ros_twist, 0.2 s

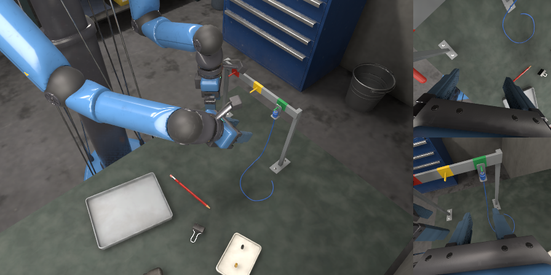R 533 198 235, -1 77 -64, 100 0 -1, 44. L 384 228 181, 14 0 -99, 70 -70 10, 94. Camera 894 -196 883, -48 38 -79, 61 79 1

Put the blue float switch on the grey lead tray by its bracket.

right_twist: {linear: {x: 0.066, y: 0.201, z: 0.045}, angular: {x: 0.58, y: 0.00, z: 0.26}}
right_gripper: {position: 0.044}
left_twist: {linear: {x: 0.000, y: 0.000, z: 0.000}, angular: {x: 0.00, y: 0.00, z: 0.00}}
left_gripper: {position: 0.094}
